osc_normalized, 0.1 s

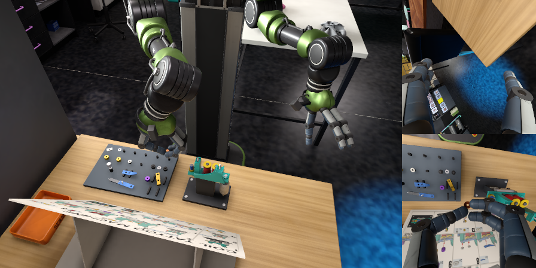R 542 -4 1008, -3 13 -99, -14 98 14, 0, tips 0 -10 129, 12 10 132, -12 5 130. L 413 404 1009, 61 33 -72, -63 -34 -69, 126, tips 0 75 145, 12 -74 147, -12 -74 147. Base. Camera 952 165 1533, -68 -13 -72, -20 98 1

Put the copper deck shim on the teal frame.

[0.005, 0.106, 0.022, -0.074, -0.022, 0.123, 1.00, 0.000, 0.000, 0.000, 0.000, 0.000, 0.000, 0.000, 0.000, 0.000, 0.000, 0.000, 0.000, 0.000, 0.000, 0.000, -1.00, 0.000, 0.000, 0.000, 0.000, 0.000, 0.000, 0.000, 0.000, 0.000, 0.000, 0.000, 0.000]
